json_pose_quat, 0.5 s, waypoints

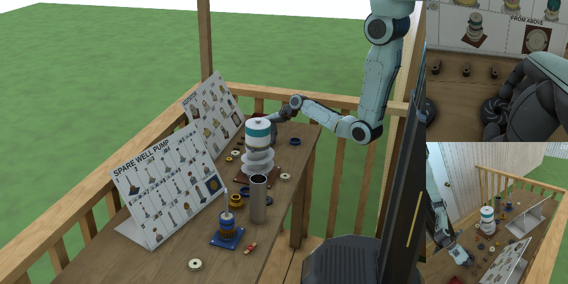R 529 -179 5, 20 34 -92, 87 -50 0, 28, tips 22 23 130, 22 88 131, 8 52 90, -13 48 80. Base. Camera 261 1517 994, 25 -83 -50, -96 -26 -4
{"arm": {"position": [0.529, -0.179, 0.005], "rotation": [0.098, -0.849, -0.490, -0.173], "gripper": 0.028, "thumb": [0.022, 0.023, 0.130], "index": [0.022, 0.088, 0.131], "middle": [0.008, 0.052, 0.090], "ring": [-0.013, 0.048, 0.080]}, "base": [0.000, 0.000, 0.000]}

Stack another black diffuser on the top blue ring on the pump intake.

{"arm": {"position": [0.529, -0.178, 0.009], "rotation": [0.099, -0.849, -0.490, -0.172], "gripper": 0.013, "thumb": [0.021, 0.026, 0.131], "index": [0.022, 0.084, 0.129], "middle": [0.008, 0.052, 0.084], "ring": [-0.013, 0.049, 0.074]}}
